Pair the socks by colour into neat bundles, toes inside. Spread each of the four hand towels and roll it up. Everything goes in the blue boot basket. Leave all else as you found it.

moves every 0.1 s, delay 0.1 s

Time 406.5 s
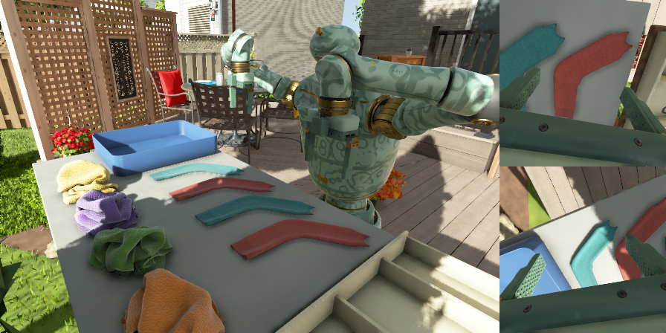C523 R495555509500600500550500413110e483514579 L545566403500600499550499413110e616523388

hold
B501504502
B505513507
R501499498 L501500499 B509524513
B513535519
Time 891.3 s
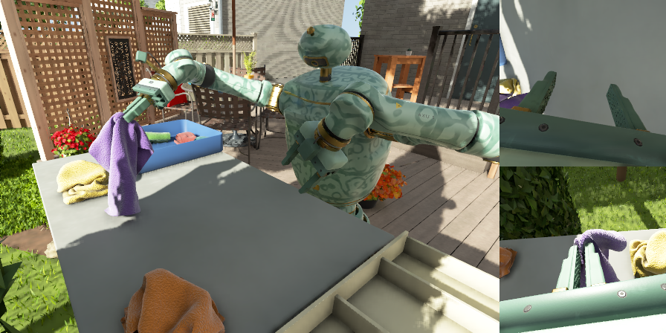C523 R424541429444553436425500566009e458527535 L525571401459581542547558434070e620540376

R517481505497497502500 L494497502512489495500e496495500
R517482505497498501500 L494497502512489495500e497496500
R517481505498498502500 L494498501511489495500
R517481505498497502500 L494498501511489495500
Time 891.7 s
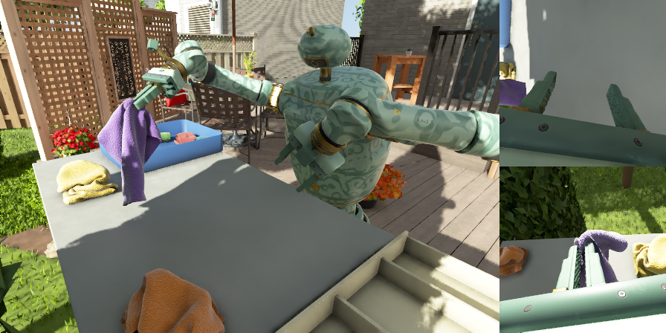C523 R432533431444548432423500563009e459524538 L522571401458576549562564455070e618539376

R517481505498497502500 L494497502512489495500
R517481505497497502500 L494497502512489495500
R517482505497497501500 L494498501512489495500
R517481505498497501500 L493498501512489495500
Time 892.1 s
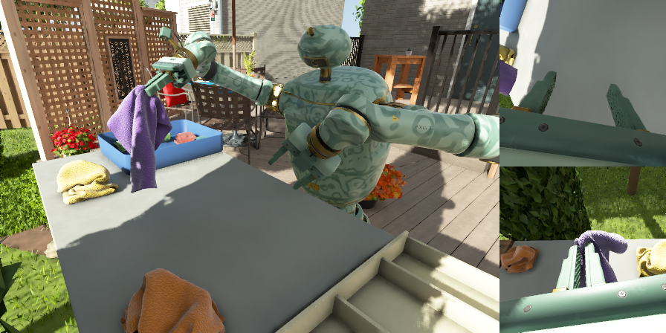C523 R439525433446544428420500560009e459521542 L519570402455570555574564478070e617539376

R517481505498497502500 L494498501512489495500
R517482505498497502500 L494498501512488495500
R517482506498497502500 L493497501512488495500
R517482506498497501500 L493497501511489495497
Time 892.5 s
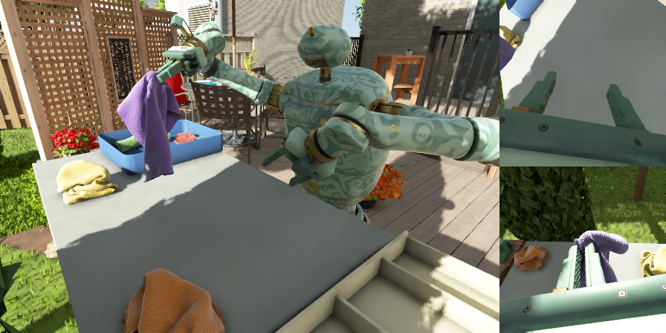C523 R446518435448541425417499556009e461518544 L515569402450564559580559504070e616540376

R515485504498497501500 L493498501512490494500
R514488503498497501500e503493504 L493498502514491492500e493509498
R513490503498497501500 L492498502514491491500e492513498
R513490503499497501500 L492499502514491491497e492513498
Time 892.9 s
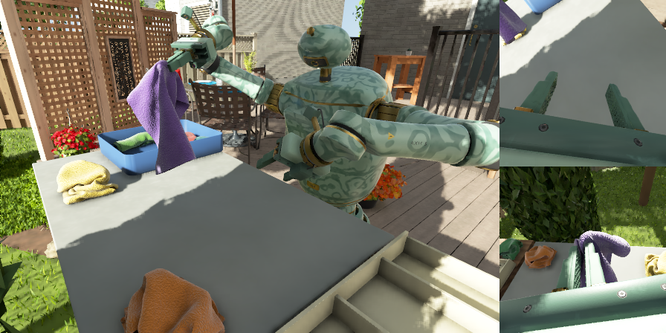C523 R453512437451538421415500553009e462515546 L512568403448558563584546527067e614543375

R513490503499497501500 L492498502514491492500e492514498
R512491502499497500500 L492498502514491492500e492514498
R513490503499497500500 L492498502514491491500e493513499
R513490503499497501500 L492498502514492491496e493514500
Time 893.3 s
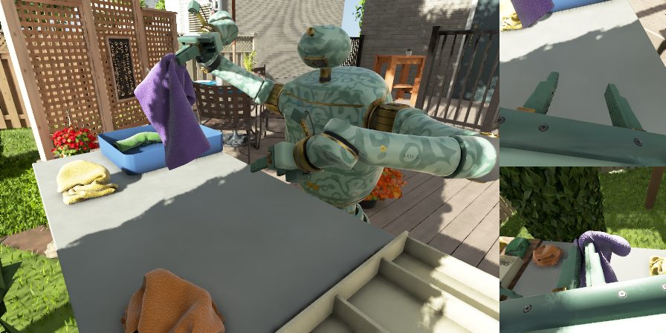C523 R458508438454536419413500549009e463514547 L508568403447550568584526547064e610549374

R513490503498497501500 L492498502513492492500e494514500
R512491503498497501500 L493499502512492492500e495514500
R507495502 L495499501508494495500
R503497501
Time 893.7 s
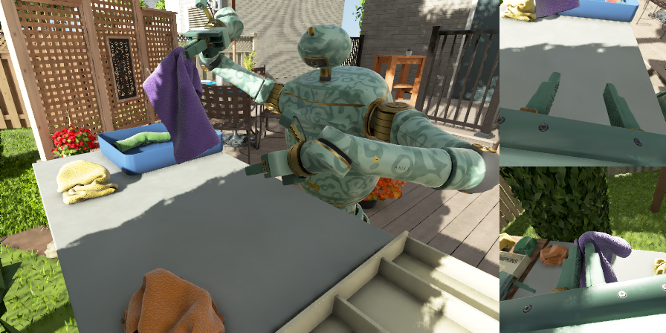C523 R462505439456534417411500546009e463513548 L505568404444544570580508559060e608554374

hold
hold
hold
hold
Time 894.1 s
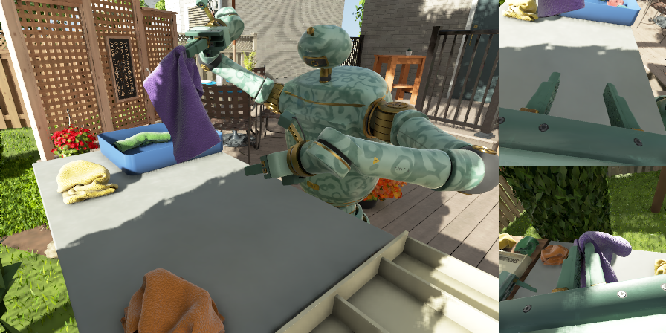C523 R462505439456534417411500546009e463513548 L505568404444544570580508559060e608554374

L501499500
hold
hold
hold
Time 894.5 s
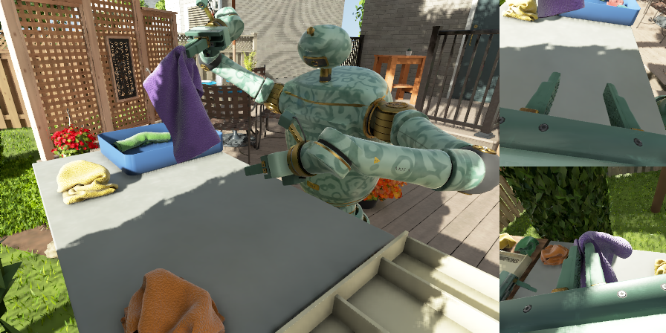C523 R462505439456534417411500546009e463513548 L505567404444544570580508559060e608554375

hold
hold
hold
hold
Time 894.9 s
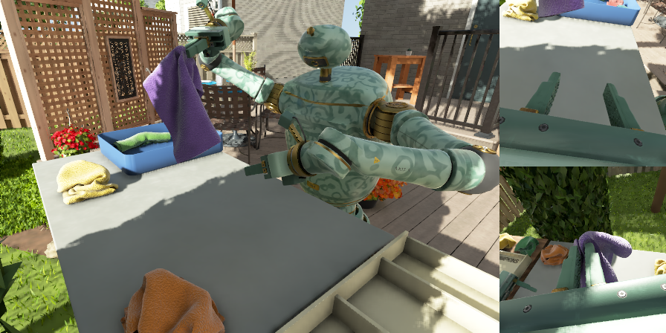C523 R462505439456534417411500546009e463513548 L505567404444544570580508559060e608554375

hold
hold
hold
hold
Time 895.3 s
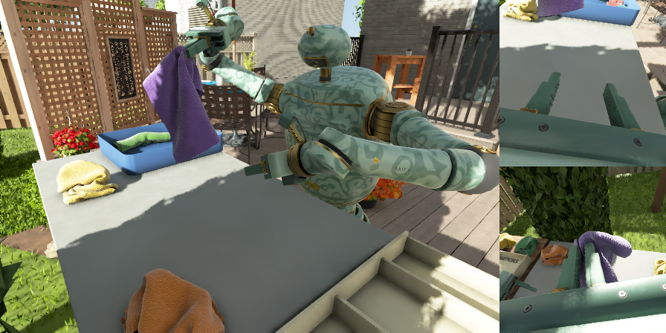C523 R462505439456534417411500546009e463513548 L505567404444544570580508559060e608554375

hold
hold
hold
hold
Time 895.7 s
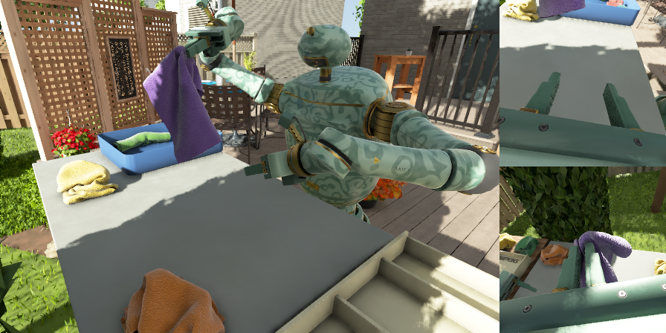C523 R462505439456534417411500546009e463513548 L505567404444544570580508559060e608554375

hold
hold
hold
hold
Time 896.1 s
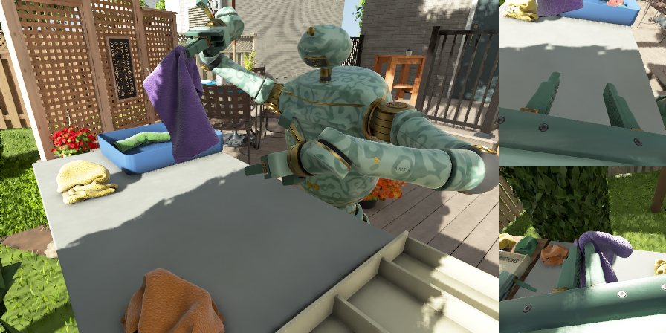C523 R462505439456534417411500546009e463513548 L505567404444544570580508559060e608554375

hold
hold
hold
hold
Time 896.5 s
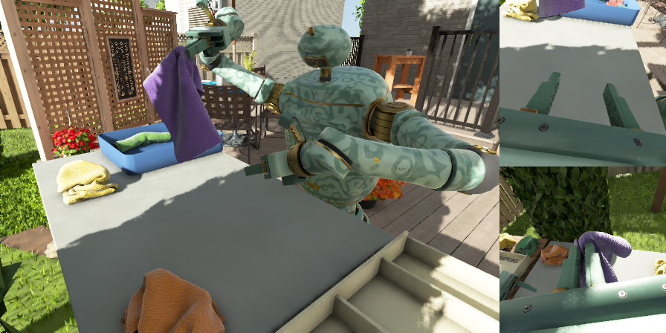C523 R462505439456534417411500546009e463513548 L505567404444544570580508559060e608554375

hold
hold
hold
hold
hold
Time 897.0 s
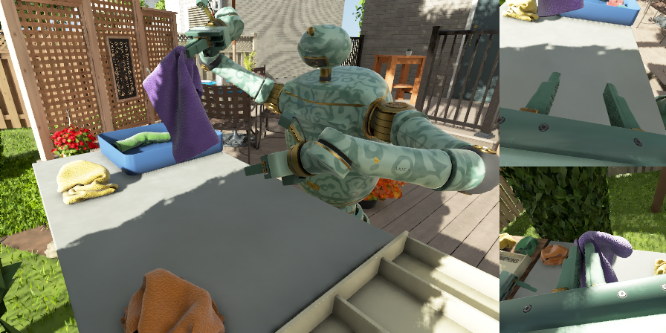C523 R462505439456534417411500546009e463513548 L505567404444544570580508559060e608554375

hold
hold
L493492507502500500500
L485485512504499500500e484504500
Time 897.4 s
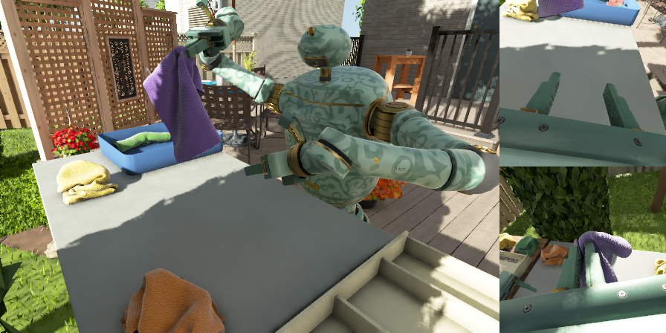C523 R462505439456534417411500546009e463513548 L505567404444544570580507559060e607554374

L481482514504499500500e481504501
L483484513504499500500
L490489509
L497496503501499501500
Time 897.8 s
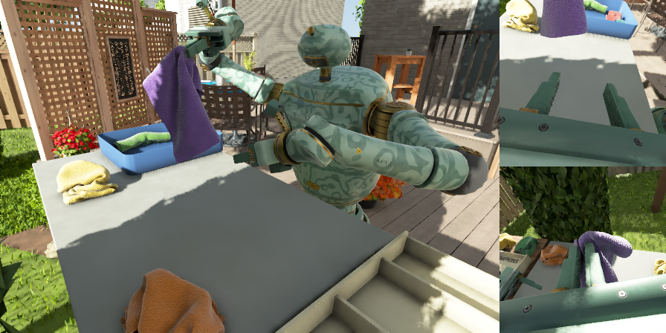C523 R462505439456534417411500546009e463513548 L497560410443540572580504560060e600555375

hold
hold
hold
hold
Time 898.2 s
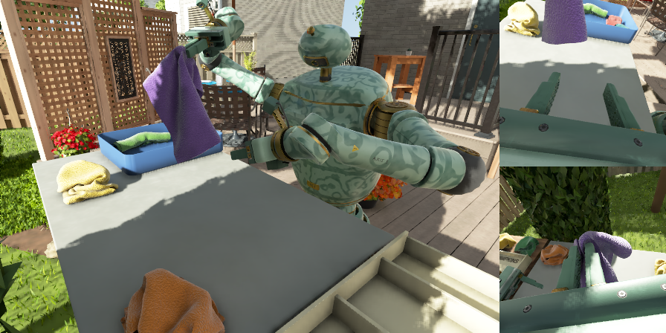C523 R462505439456534417411500546009e463513548 L497560410442539572579504561060e600555375

hold
hold
hold
hold
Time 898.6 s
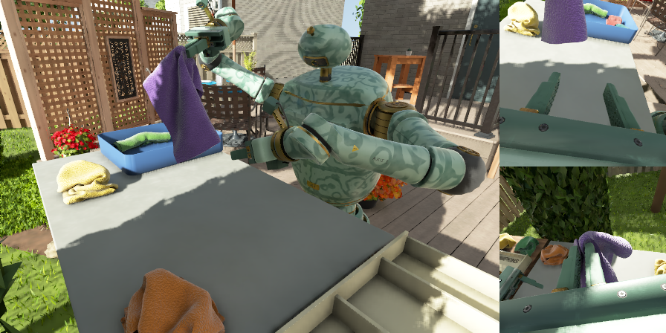C523 R462505439456534417411500546009e463513548 L497560410442539572579504561060e600555375

hold
hold
hold
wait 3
R503499501501494500500 L503500502500501499500
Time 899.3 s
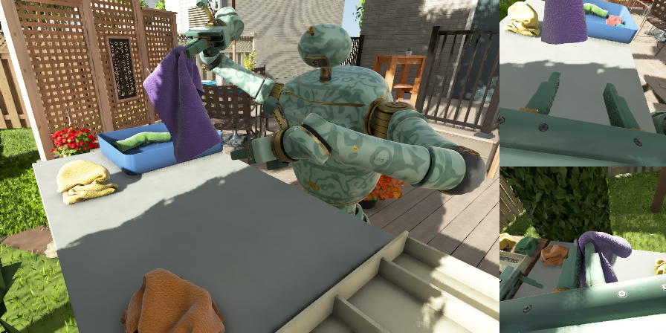C523 R462505439456534417411500546009e463513548 L497560410442539572579504561060e600555375

R505499502502488500500 L505501503
R505499503503486500500 L505501503499501499500
R506499502503485500500 L505501502499501499500
R505499502503485499500 L505501502500501499500
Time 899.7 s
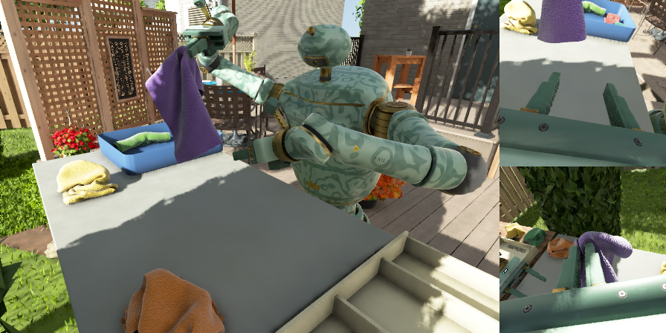C523 R464505440471537412405498531009e461517551 L498560411444540573580503560060e601555375

R505499503503486499500 L505501502500501499500
R506500503503486500500 L505500502499501499500
R506499503503486500500 L505500503499502499500
R506499503503486500500 L506501503
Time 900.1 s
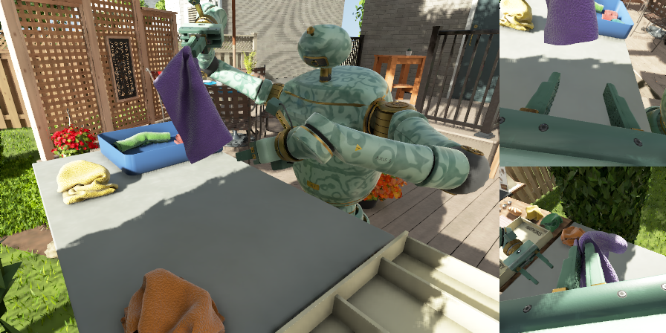C523 R466505441490542410401498510009e460520551 L500561412446541573581502559060e602554375

R506500504503486499500 L505501503500501499500
R506500504502485499500 L505500502500501499500
R506500504502485500500 L505500502500501499500
R506499504503486500500 L505501503500501499500
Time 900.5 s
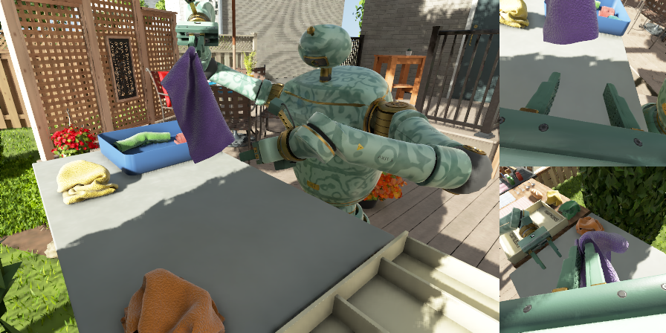C523 R469505442510545411401499488008e458523549 L502562412448542574582501557060e603554375

R506499504503486500500 L506501503499502499500
R506499504503486500500 L506501502
R505500504503486500500 L505501502500501499500
R507500504503486501500 L504501504500501499500
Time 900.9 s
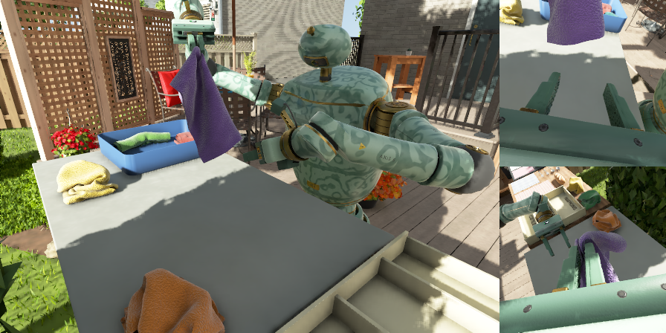C523 R471505444528549418406499467008e458523545 L505562413450544575583500556060e604554375

R508500504502486502500 L503500505499502499500
R508499504502486502500 L503500505
R508500504502486502500 L503500505499502500500
R509500504502486502500 L503500505499502500500
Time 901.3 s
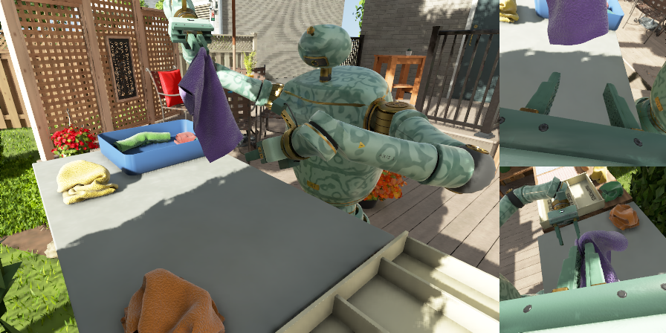C523 R474505445544553427415499448008e459521540 L506563415452545575584500554060e604554375

R508500505502486502500 L503500505499502499500
R507500505502486502500 L503500505
R507500504503486502500 L503500505499502500500
R508500504503486503500 L504501505499502500500
